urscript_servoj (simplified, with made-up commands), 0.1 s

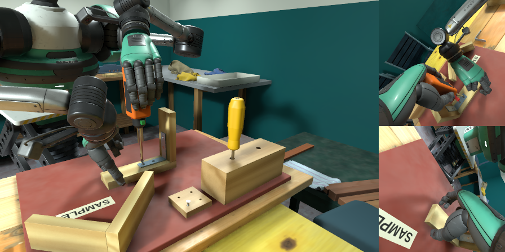R joints 84 45 -84 91 -60 85 53, 445 -101 35, 11 35 -93, -95 31 0, 62, tips 15 8 125, 24 85 126, 6 85 125, -10 40 66, -21 39 59. L joints 94 29 -72 113 65 -80 41, 468 -40 190, 0 5 -100, -76 64 4, 32, tips 29 -27 123, 18 -77 125, 3 -71 125, -12 -68 122, -28 -71 109. Torso joints 194. Base. Camera 862 -392 312, -55 76 -33, 81 59 0
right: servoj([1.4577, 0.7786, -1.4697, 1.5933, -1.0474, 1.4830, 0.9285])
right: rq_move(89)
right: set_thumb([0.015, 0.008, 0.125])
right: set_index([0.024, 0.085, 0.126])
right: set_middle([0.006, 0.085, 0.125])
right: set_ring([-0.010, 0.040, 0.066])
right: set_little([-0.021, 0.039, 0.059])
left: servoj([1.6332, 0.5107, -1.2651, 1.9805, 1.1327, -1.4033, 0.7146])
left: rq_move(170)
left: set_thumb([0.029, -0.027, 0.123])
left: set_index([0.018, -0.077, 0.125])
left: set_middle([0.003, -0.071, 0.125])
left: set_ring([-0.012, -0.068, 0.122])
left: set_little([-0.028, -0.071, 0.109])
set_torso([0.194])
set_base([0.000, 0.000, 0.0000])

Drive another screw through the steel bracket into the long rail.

right: set_index([0.024, 0.086, 0.126])
left: servoj([1.6225, 0.5327, -1.2550, 1.9973, 1.1355, -1.3890, 0.7129])
left: rq_move(209)
left: set_thumb([0.026, -0.067, 0.103])
left: set_index([0.019, -0.053, 0.119])
left: set_middle([0.005, -0.056, 0.119])
set_base([0.000, 0.000, 0.0003])
